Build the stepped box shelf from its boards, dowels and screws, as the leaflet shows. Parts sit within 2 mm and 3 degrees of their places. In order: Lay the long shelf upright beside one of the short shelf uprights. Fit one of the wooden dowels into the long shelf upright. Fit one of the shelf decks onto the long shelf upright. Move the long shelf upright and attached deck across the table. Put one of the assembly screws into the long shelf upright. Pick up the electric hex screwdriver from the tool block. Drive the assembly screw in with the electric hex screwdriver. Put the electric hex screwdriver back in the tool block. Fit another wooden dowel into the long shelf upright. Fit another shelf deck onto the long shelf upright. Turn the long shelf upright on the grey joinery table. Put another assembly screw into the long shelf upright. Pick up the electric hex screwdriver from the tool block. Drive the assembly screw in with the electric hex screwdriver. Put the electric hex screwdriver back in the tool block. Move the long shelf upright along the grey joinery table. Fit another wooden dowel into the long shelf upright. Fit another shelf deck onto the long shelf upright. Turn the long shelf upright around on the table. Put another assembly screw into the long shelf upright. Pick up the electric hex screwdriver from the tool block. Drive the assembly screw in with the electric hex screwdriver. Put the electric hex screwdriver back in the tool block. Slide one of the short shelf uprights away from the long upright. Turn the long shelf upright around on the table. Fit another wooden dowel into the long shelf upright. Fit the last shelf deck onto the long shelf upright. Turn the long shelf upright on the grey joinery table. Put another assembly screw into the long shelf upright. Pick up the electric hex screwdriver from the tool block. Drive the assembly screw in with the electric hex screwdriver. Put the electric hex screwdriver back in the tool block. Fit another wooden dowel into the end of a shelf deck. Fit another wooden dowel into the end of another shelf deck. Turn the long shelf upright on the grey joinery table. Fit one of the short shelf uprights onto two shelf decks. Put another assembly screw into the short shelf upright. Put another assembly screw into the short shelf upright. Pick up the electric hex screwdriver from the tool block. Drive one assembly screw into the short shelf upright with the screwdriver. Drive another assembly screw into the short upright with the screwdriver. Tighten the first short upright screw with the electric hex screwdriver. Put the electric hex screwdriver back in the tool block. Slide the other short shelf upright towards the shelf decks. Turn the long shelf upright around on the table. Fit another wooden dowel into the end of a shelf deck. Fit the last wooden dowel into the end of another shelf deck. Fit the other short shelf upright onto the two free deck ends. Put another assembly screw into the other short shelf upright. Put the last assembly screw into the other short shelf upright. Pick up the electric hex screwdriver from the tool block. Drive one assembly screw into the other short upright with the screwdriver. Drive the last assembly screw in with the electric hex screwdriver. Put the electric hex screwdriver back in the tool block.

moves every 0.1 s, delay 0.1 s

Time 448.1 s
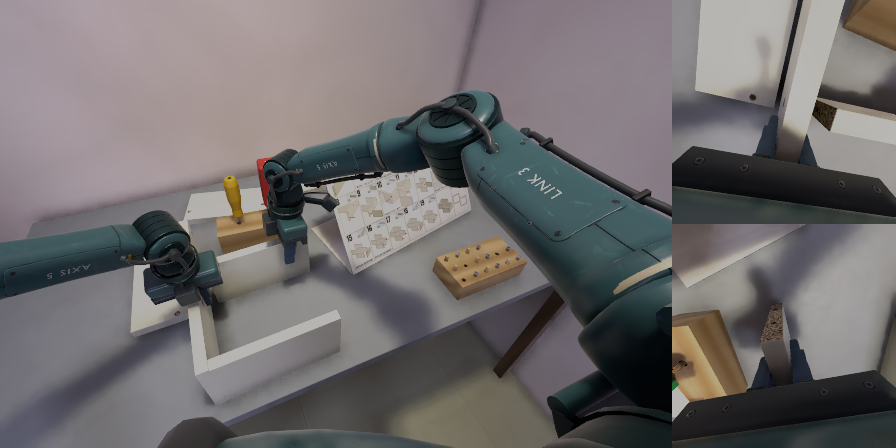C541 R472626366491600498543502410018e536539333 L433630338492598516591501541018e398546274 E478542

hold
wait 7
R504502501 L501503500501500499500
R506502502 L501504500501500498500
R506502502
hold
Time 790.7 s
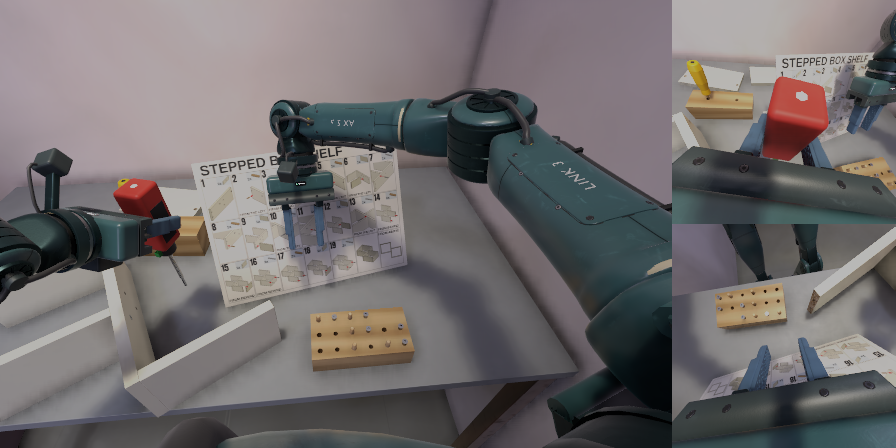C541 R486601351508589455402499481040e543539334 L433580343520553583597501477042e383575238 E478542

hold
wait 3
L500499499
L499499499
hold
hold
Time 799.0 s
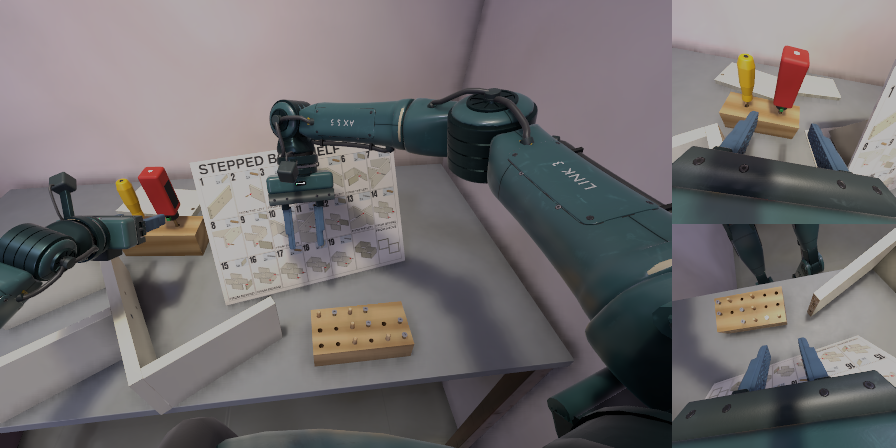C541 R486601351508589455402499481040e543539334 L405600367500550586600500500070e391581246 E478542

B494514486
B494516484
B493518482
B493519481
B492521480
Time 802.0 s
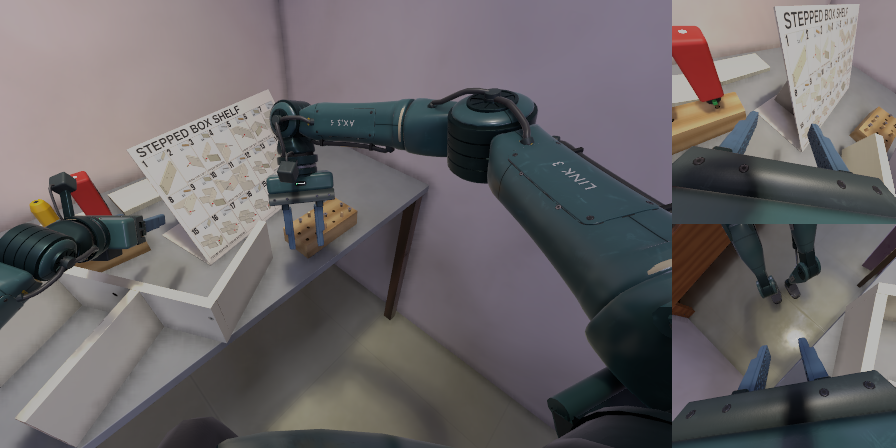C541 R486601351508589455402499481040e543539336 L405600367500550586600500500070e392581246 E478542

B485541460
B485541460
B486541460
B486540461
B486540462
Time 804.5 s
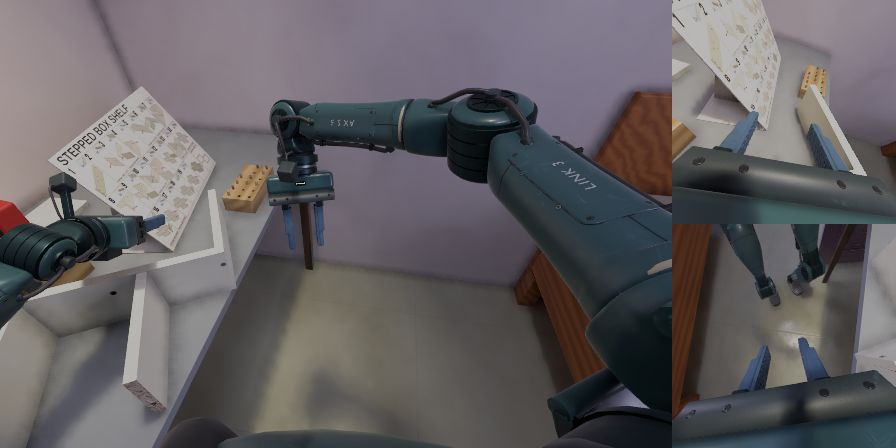C541 R486601351508589455402499481040e543539335 L405600367500550586600500500070e391581246 E478542

B494513487
B495512488
B496510490
B497508492
B498507494
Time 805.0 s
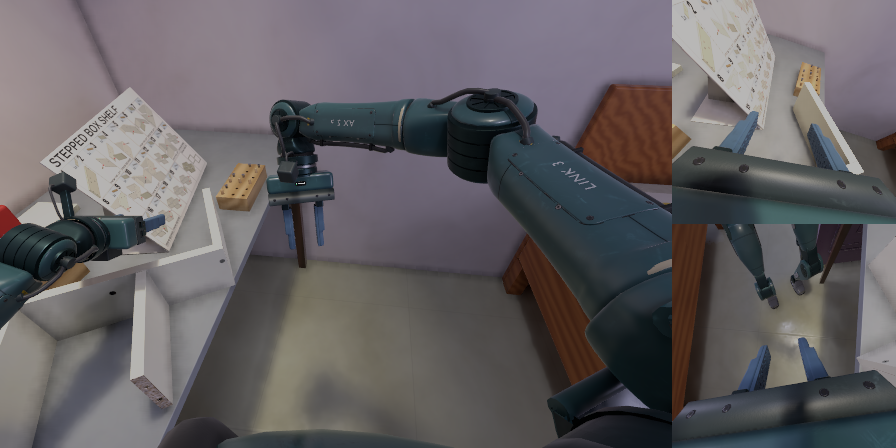C541 R486601351508589455402499481040e543539334 L405600367500550586600500500070e391581246 E478542

B498505495
hold
hold
hold
hold
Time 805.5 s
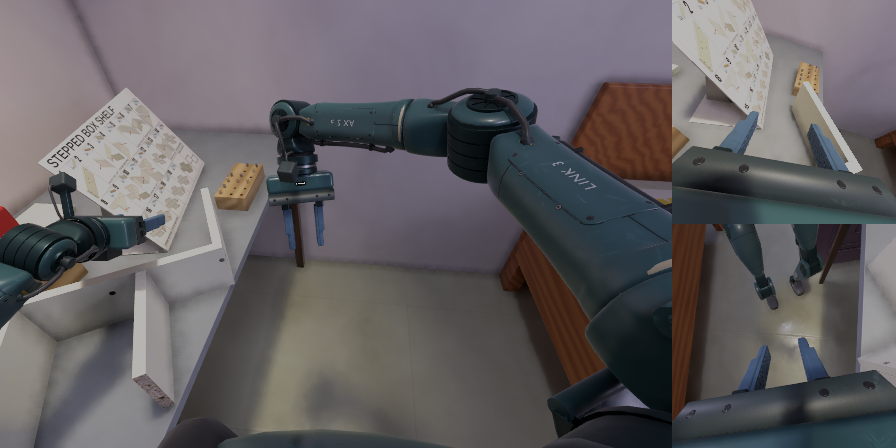C541 R486601351508589455402499481040e543539334 L405600367500550586600500500070e391581246 E478542

hold
hold
L494499486495502502540
L487497471489504504500
L479495458485505505500
L476496451483507505500
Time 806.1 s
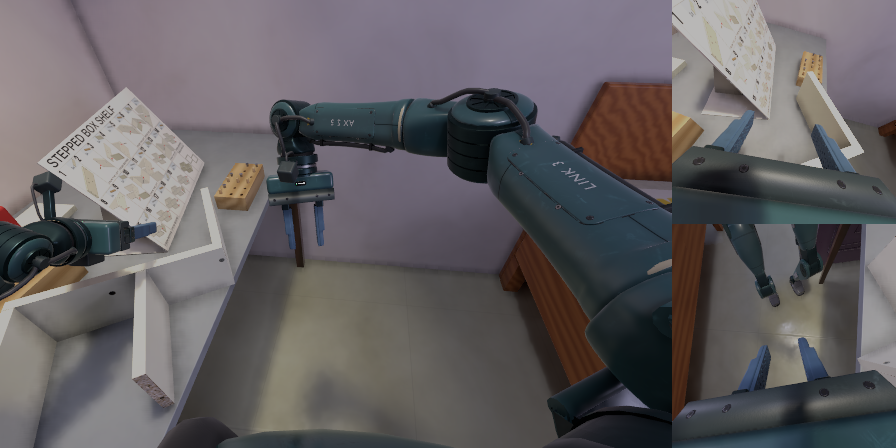C541 R486601351508589455402499481040e543539334 L402599360501557582600503497080e387578242 E478542

L473496447482507505500
L472497445481507505500
L471498446481507505500
L470499446482507505500
L470500446482507505500
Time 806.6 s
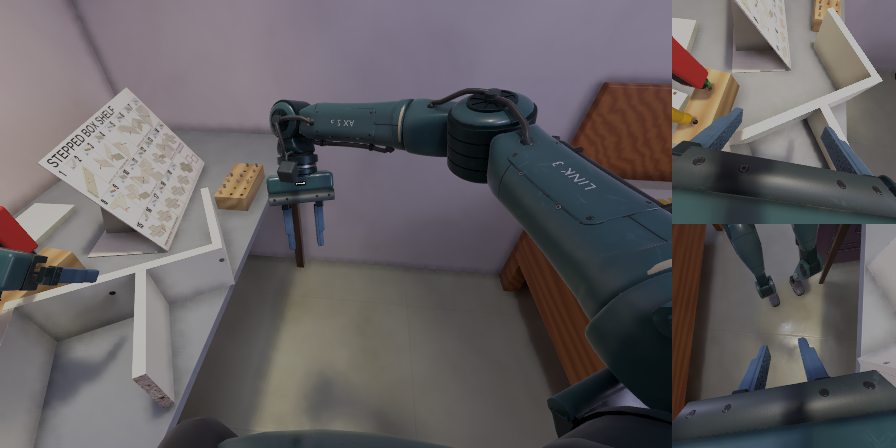C541 R486601351508589455402499481040e543539334 L387597330503582557598509482110e375565227 E478542

L470501445482507505500
L470502445482507504500
L470503445482507504500
L470504444482506505500
L470506444482506505500
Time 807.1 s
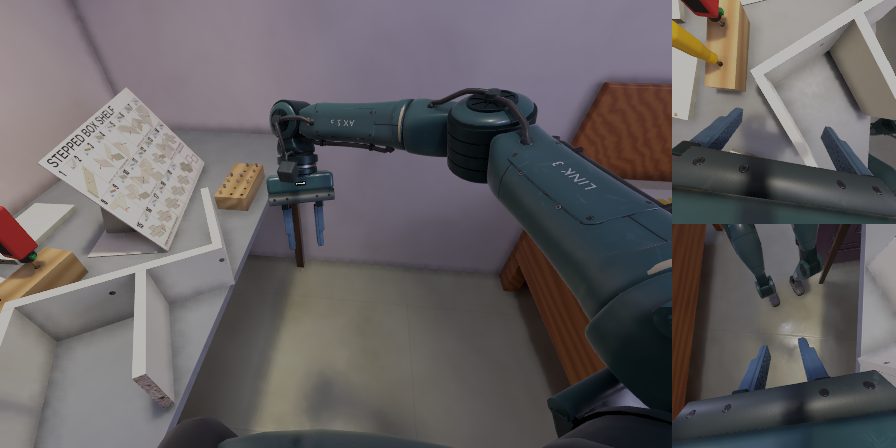C541 R486601351508589455402499481040e543539334 L371598300500596528594509467110e370554212 E478542

L471507444482507505500
L472509444482507505500
L473510444482506505500
L475511447482506505500
L480510456485505504500
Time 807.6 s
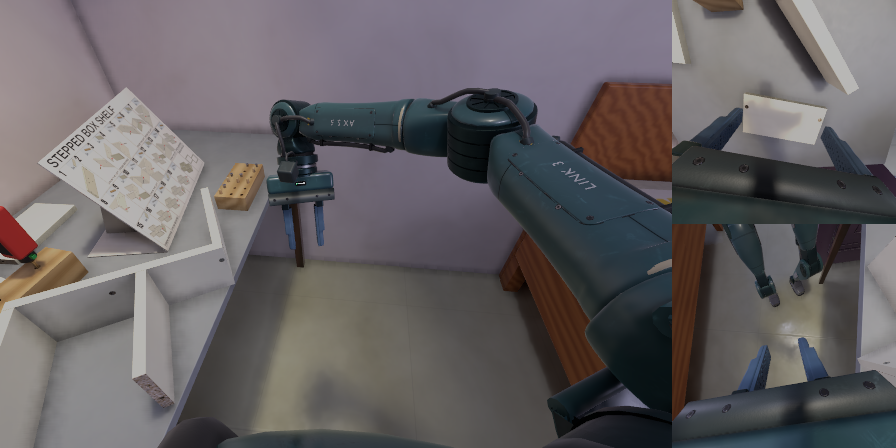C541 R486601351508589455402499481040e543539334 L356603270493600496589504454110e370547199 E478542

L487507468489504503500
L493504483494502502500
hold
hold
hold
hold
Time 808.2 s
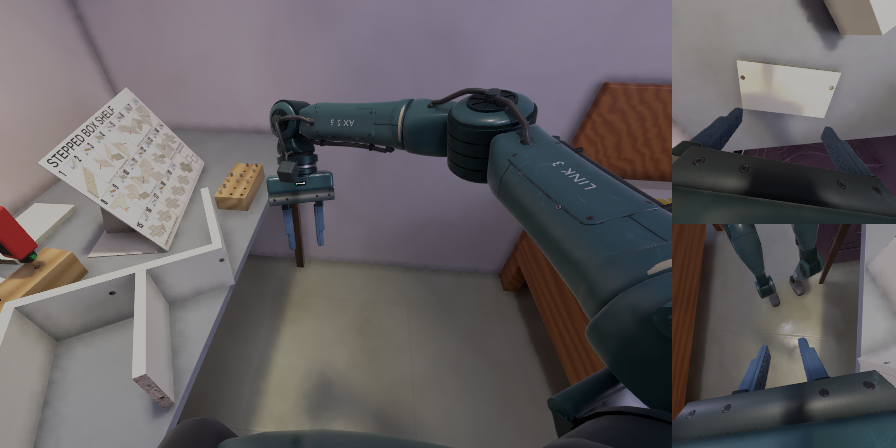C541 R486601351508589455402499481040e543539334 L351605259489598483586501449110e371544195 E478542

hold
L500500501
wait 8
L499513497
L497527494500501500500
L495538492
L495542492500501500500
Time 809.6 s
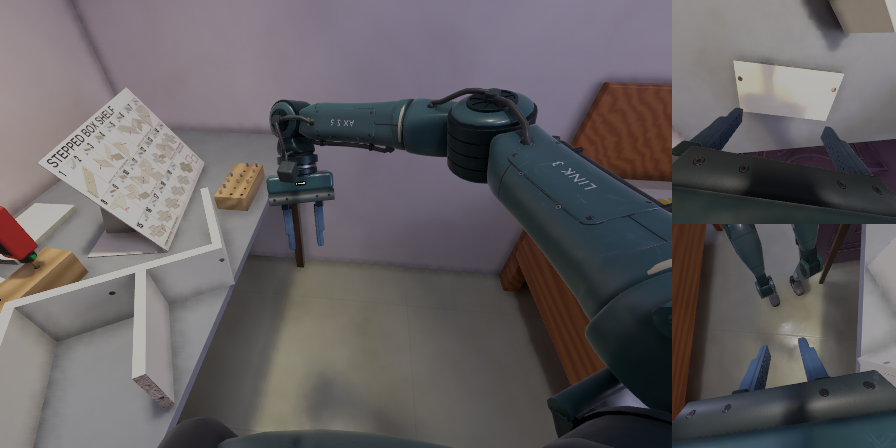C541 R486601351508589455402499481040e543539334 L351611258489598483586501449110e371545195 E478542

L496541492500501500500
L497536493
L498527495
L498520497
L499516500
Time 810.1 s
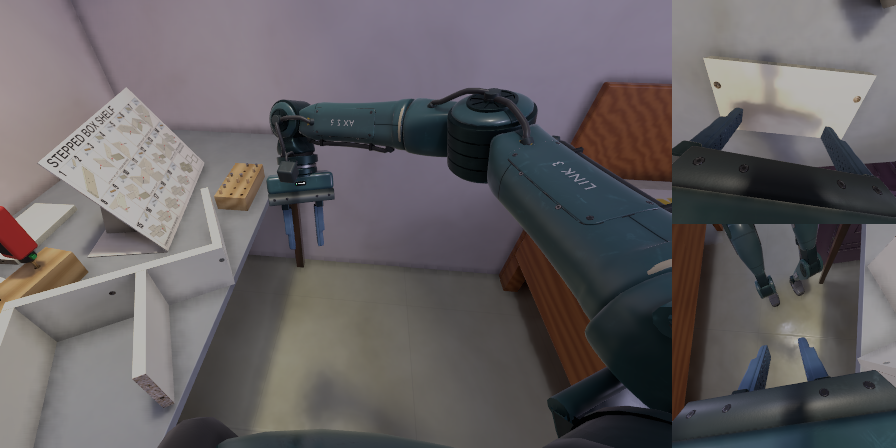C541 R486601351508589455402499481040e543539334 L349631254489598483585500448110e371549196 E478542

L500515500
L500514500
L500513500
L500508500
L500508500
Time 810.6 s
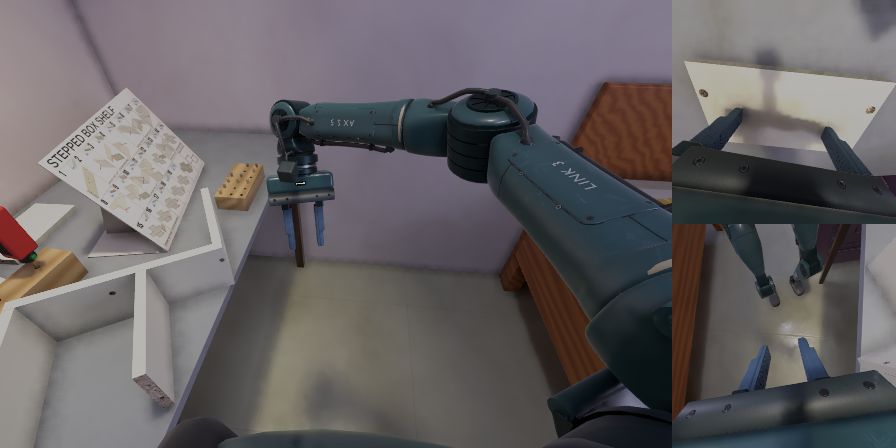C541 R486601351508589455402499481040e543539334 L348638254489598482585500448110e371552198 E478542

hold
hold
L488508497501506501500
L477507494501512501500
L469506489501515501500
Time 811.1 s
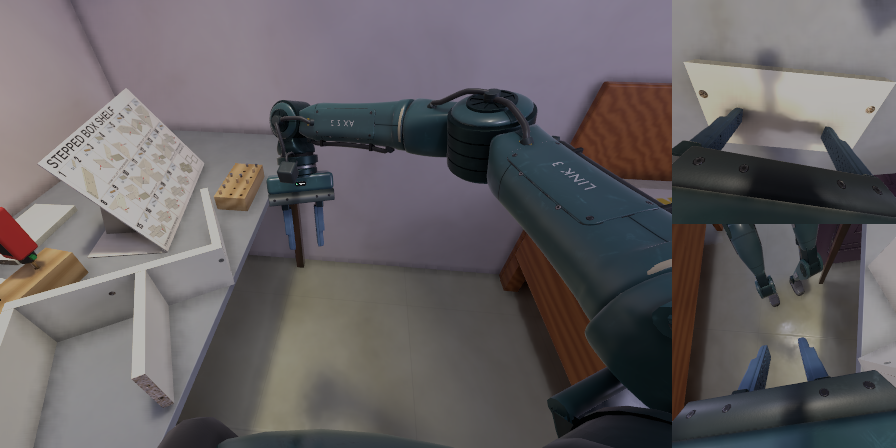C541 R486601351507589455402499481040e543539334 L345638253489598484582500443110e371552198 E478542

L467506488501516501500
L466506486501517501500
L467506486501517501500
L467505485500516501500
L467505485501516501500
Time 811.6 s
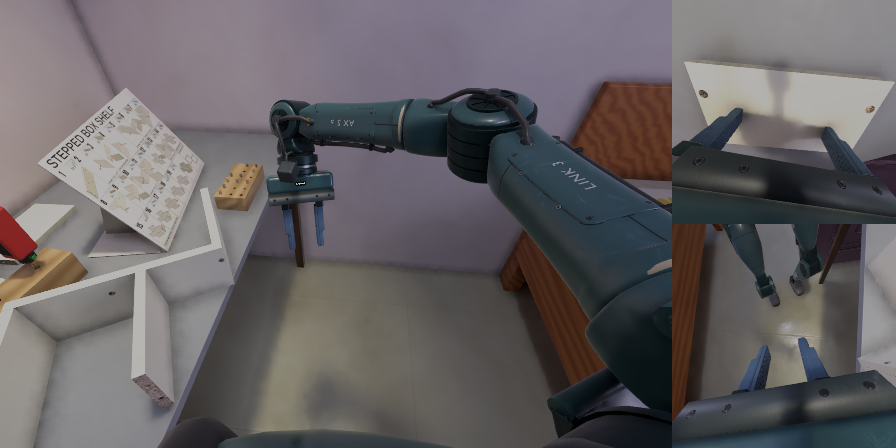C541 R486601351508589455402499481040e543539334 L330638248487598488564500423110e371551196 E478542

L468505485501516501500
L468505486501516500500
L469505488501517500500
L471505488501517501500
L473505488500517501500
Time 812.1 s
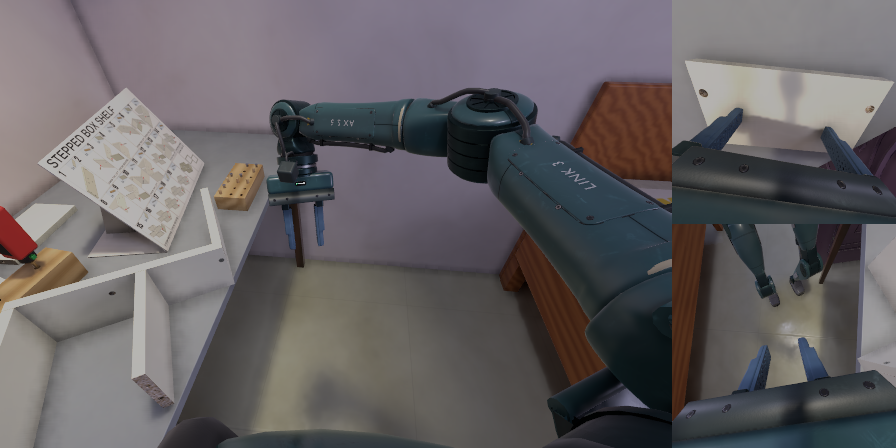C541 R486601351508589455402499481040e543539334 L314638241485599493539499408110e371552197 E478542

L474505489500517500500
L477505490501516500500
L481504492501513500500
L489496496500508500500
L495487499
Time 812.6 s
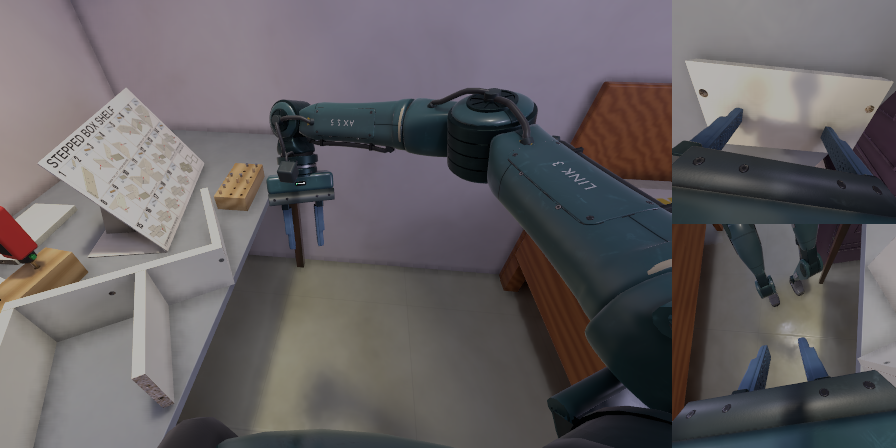C541 R486601351508589455402499481040e543539334 L302637235485599498510499401110e371556202 E478542

L499478500501500501500
L501474501
L502467501
L503460501
L505456500
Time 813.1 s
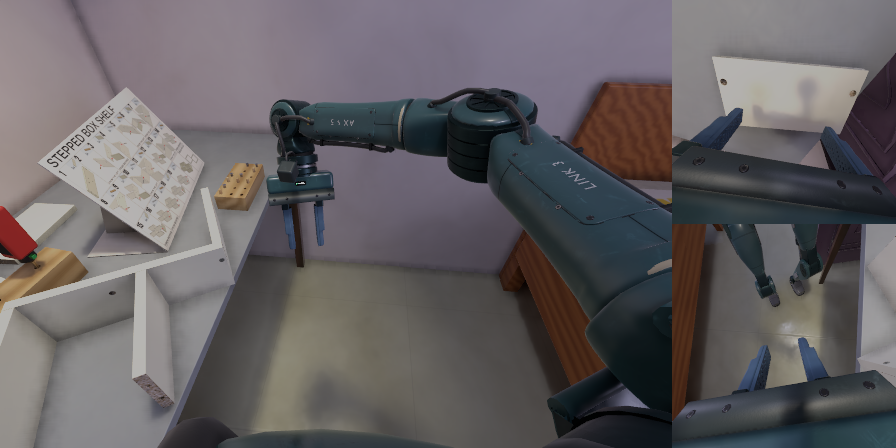C541 R486601351508589455402499481040e543539334 L302623235484599499509500400110e371550197 E478542

L505456500
L504463500
L503474500
L501487500
L500496500
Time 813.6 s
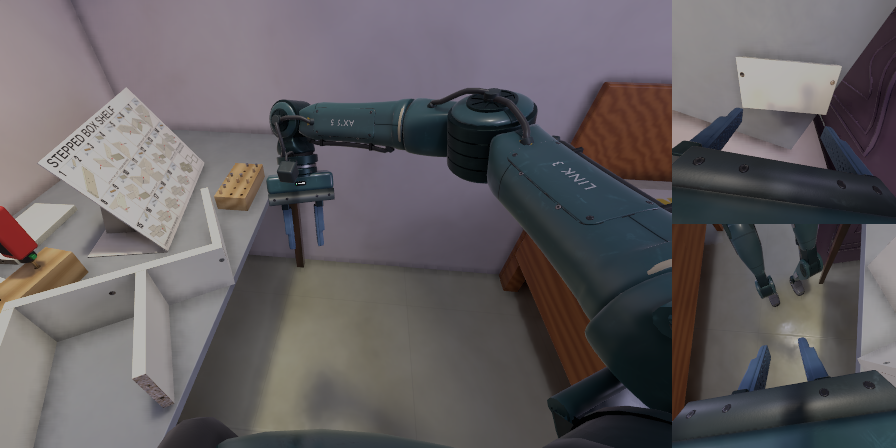C541 R486601351508589455402499481040e543539334 L304605235484599499510500400110e372541191 E478542

hold
hold
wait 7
B501499501
B502496502
B504493504
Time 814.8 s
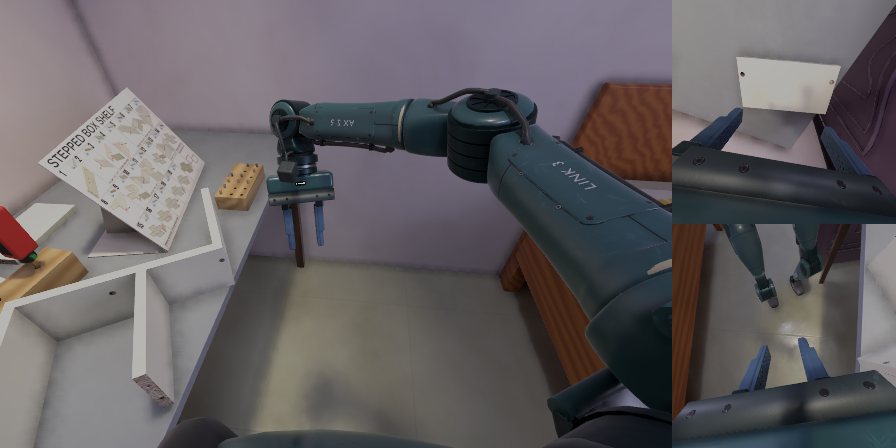C541 R486601351508589455402499481040e543539334 L304604235485599499510500400110e372541191 E478542

B506490505
B508487507
B510484509
B512481511
B513479512
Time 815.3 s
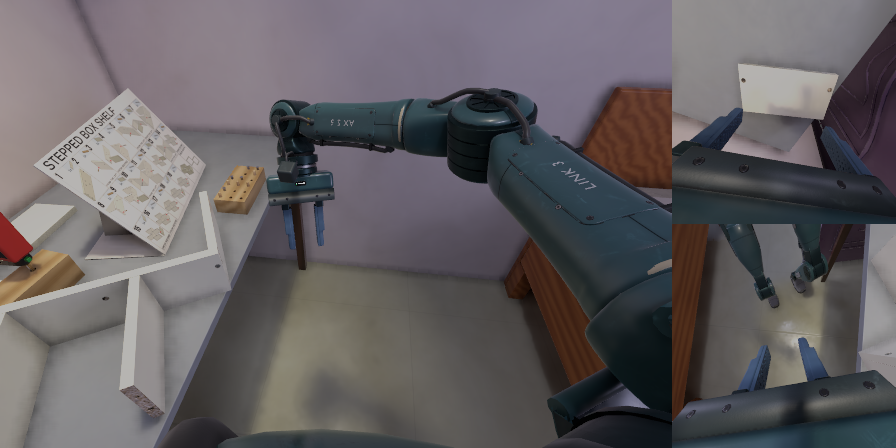C541 R486601351508589455402499481040e543539333 L304604235485599499510500400110e371541190 E478542

B515477513
B516475514
B518472515
B519470517
B520468518
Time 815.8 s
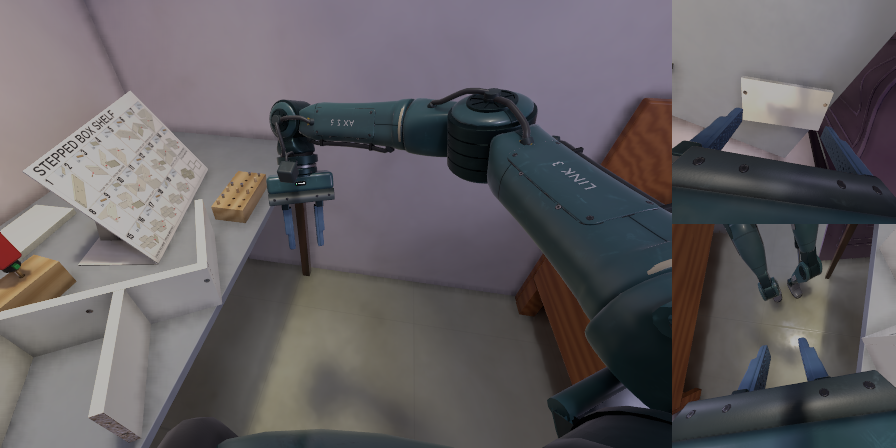C541 R486601351508589455402499481040e543539332 L304604235485599499510500400110e370541190 E478542

B521466519
B522465520
B523464520
B524463521
B525462521
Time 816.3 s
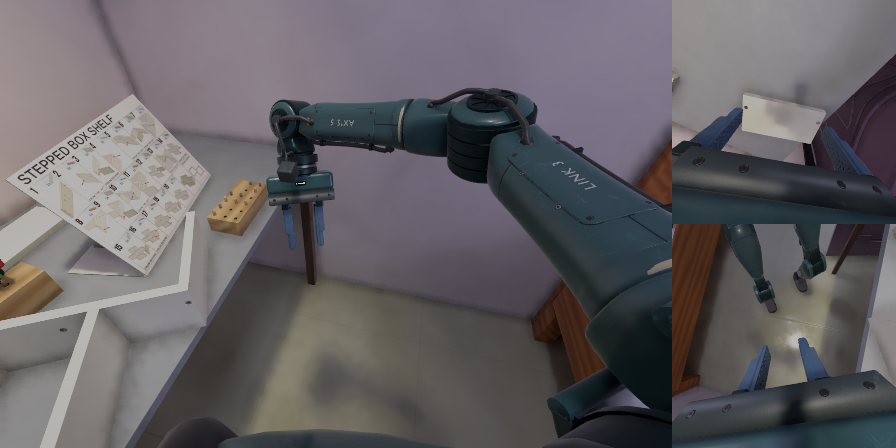C541 R486601351508589455402499481040e543539331 L304604235485599499510500400110e370541190 E478542

B525461522
B525461522
B525461522
B525461522
B525461522
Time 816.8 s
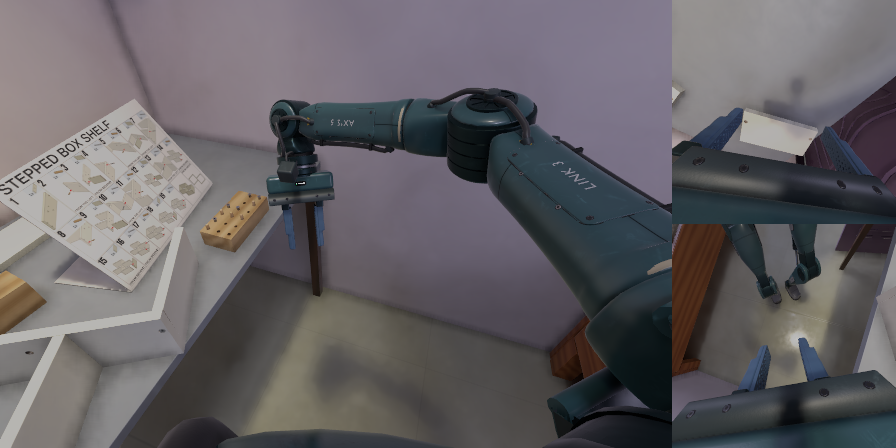C541 R486601351508589455402499481040e543539334 L304604235484599499510500400110e372541191 E478542

B525462522
B524462521
B523463521
B523464520
B522466519
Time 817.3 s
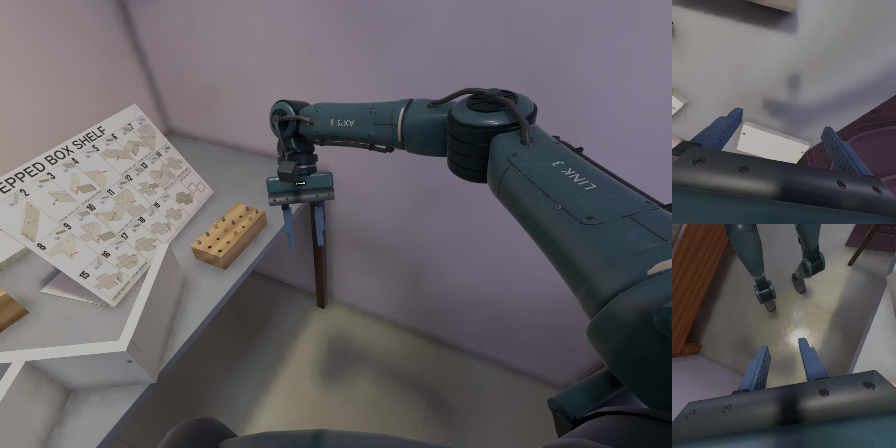C541 R486601351508589455402499481040e543539331 L304604235484599499510500400110e370541190 E478542

B521468518
B519470517
B518471517
B517473515
B516475514
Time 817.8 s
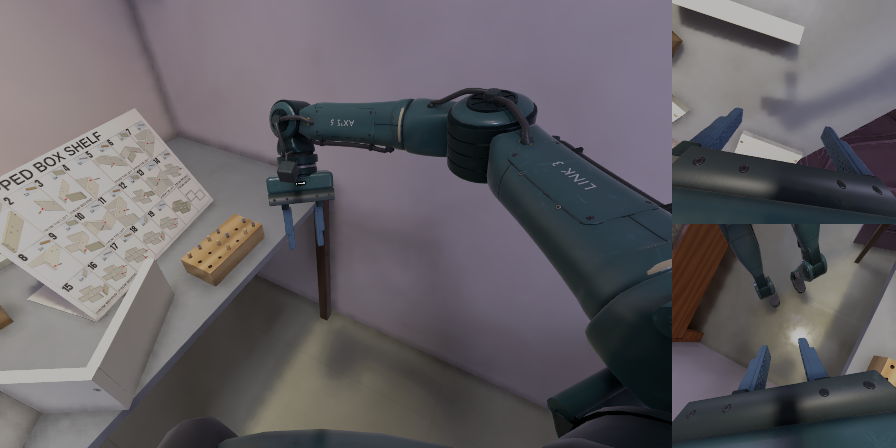C541 R486601351508589455402499481040e543539334 L304604235484599499510500400110e372541191 E478542

B514478512
B512480511
B510483510
B509486508
B507489506
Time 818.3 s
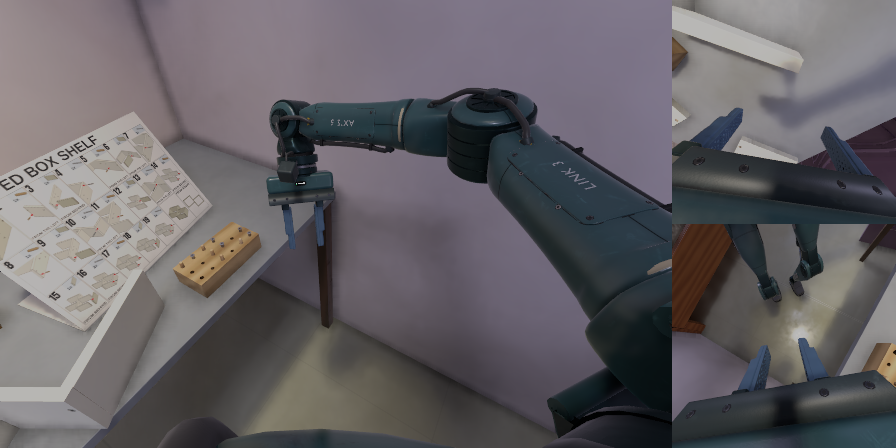C541 R486601351508589455402499481040e543539333 L304604235484599499510500400110e371541190 E478542

B505492505
B503494503
hold
hold
hold
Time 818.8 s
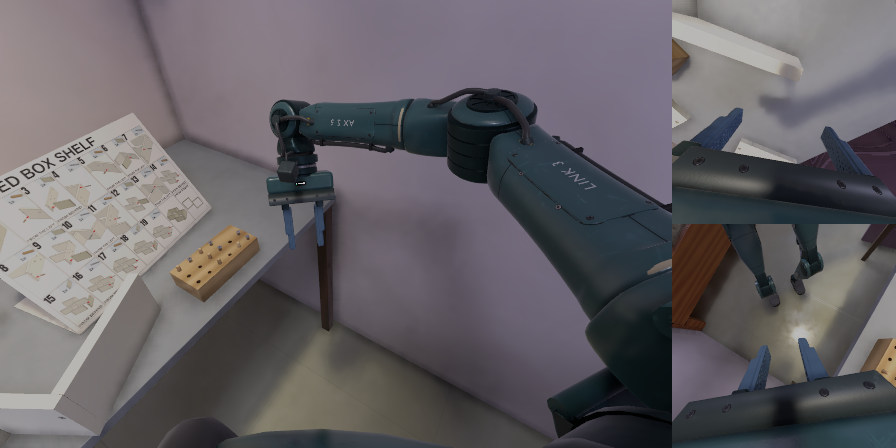C541 R486601351508589455402499481040e543539334 L304604235484599499510500400110e372541191 E478542

hold
hold
L506497511501492499460
L512494522502482498460
L519493531503474497460
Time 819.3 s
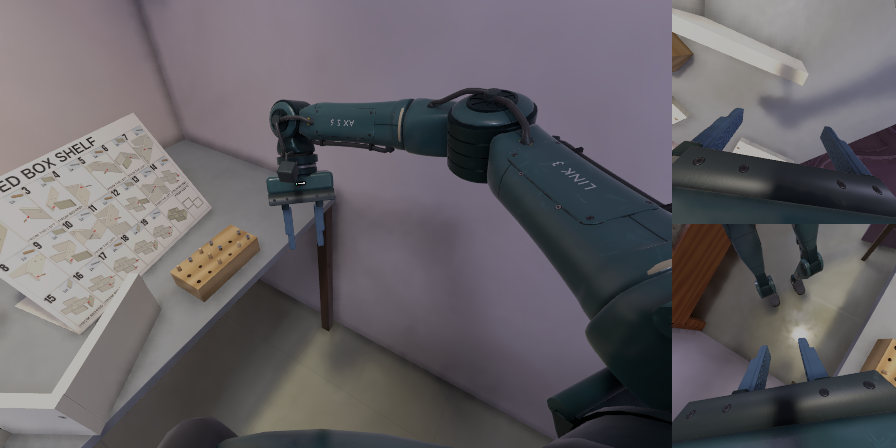C541 R486601351508589455402499481040e543539334 L305604237485599499514501401108e372541191 E478542

L523494535504470496460
L525497535503468496460
L525499533503466497460
L526501531502466498468
L527503529502467498500
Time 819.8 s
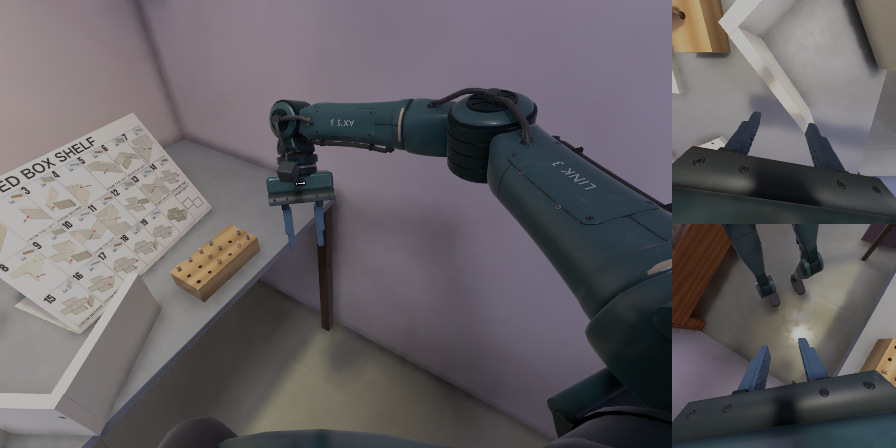C541 R486601351508589455402499481040e543539334 L318601256492600498569504428058e370546199 E478542

L527504527502467498500
L527505524502466499500
L526506522502466499500
L526506521502466499500
L525506519502466500500
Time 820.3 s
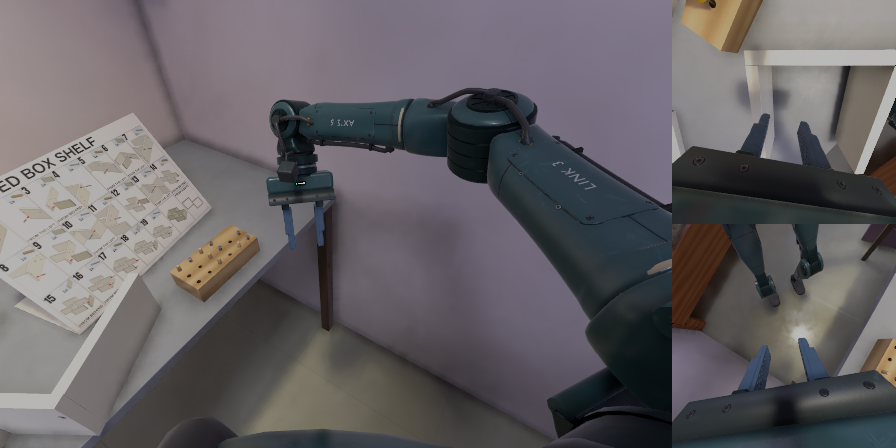C541 R486601351508589455402499481040e543539334 L332604270496600497598504482040e370550205 E478542

L525506518502466500500
L524505516502466500500
L524504516502467500500
L523503514502467500500
L522501513502466500500
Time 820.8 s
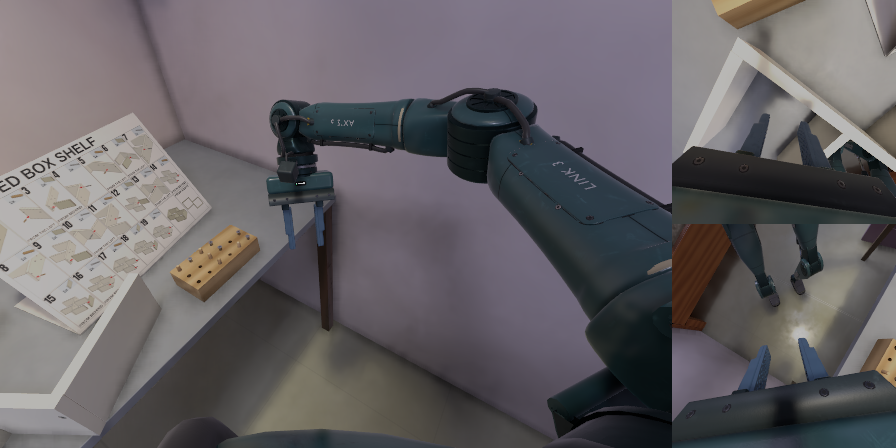C541 R486601351508589455402499481040e543539334 L346607279496600498590504543040e370554208 E478542

L521500512502466500500
L519498511502466500500
L518496510503467500500
L518495510503467499500
L517493508502467499500
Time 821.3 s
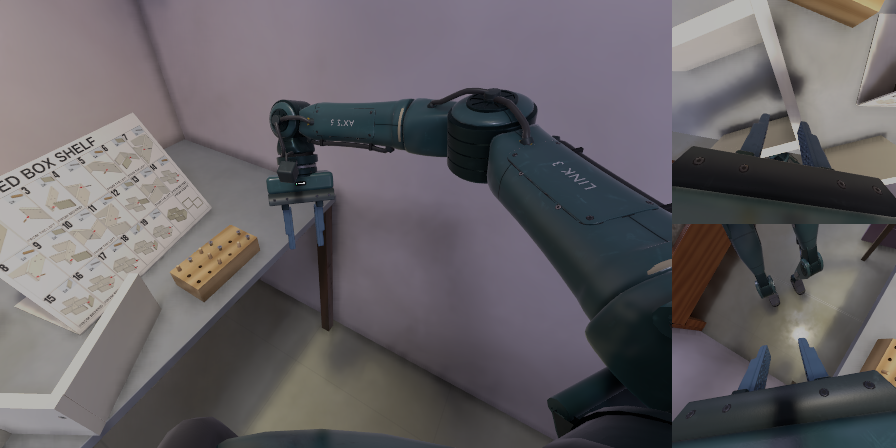C541 R486601351508589455402499481040e543539334 L356606285496600501547502588040e371557211 E478542

L516491506501468499500
L513491504501473500500
L509493502500481500500
L504496501500490500500
hold
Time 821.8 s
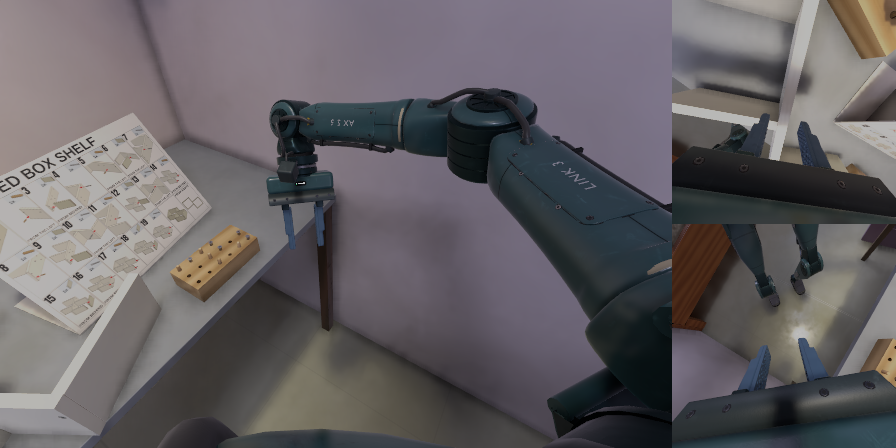C541 R486601351508589455402499481040e543539334 L363602288496600501503500600040e371558214 E478542

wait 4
L500501499
hold
L500500500
hold
hold
hold
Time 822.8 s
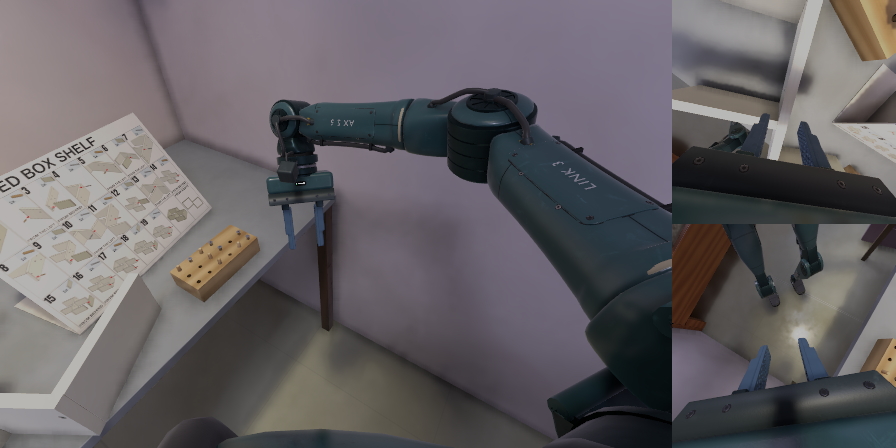C541 R486601351508589455402499481040e543539334 L363602288496600500501500600040e371558214 E478542

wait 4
L500513501499500499500
L501526502499500498500
L501534502499500498500
L500536501
L500537501
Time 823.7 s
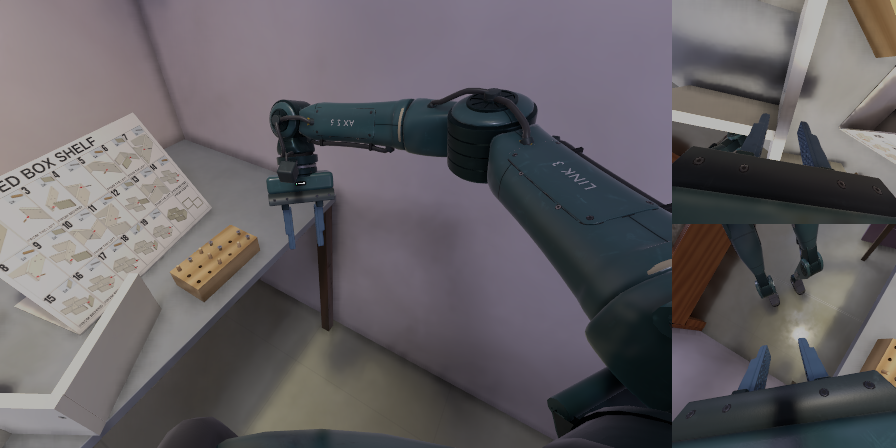C541 R486601351508589455402499481040e543539334 L363613288498600499501501600040e372561214 E478542

L500536500
L500532500
L500525500
L500514500
hold
